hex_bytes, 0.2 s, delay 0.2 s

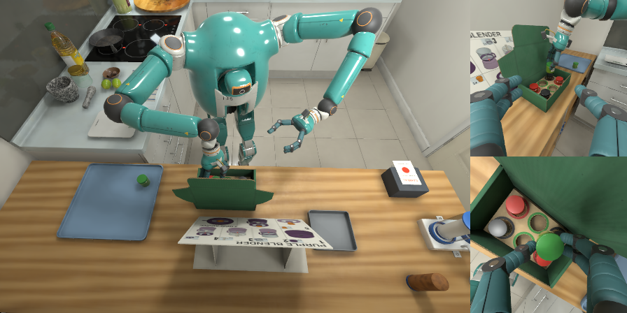R -84 743 360, 4 96 -29, -78 -16 -61, 35, tips 0 -27 145, 12 25 146, -12 27 146. L 161 663 496, -83 21 -51, -52 -1 85, 84, tips 0 51 145, 12 -50 146, -12 -50 147. Base. Camera 882, -1 85 53, 100 1 0

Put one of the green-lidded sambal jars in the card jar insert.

8337CD81D800800800D6380080080080080080080080080080080080080080080055F800800800800800800800800800800800800
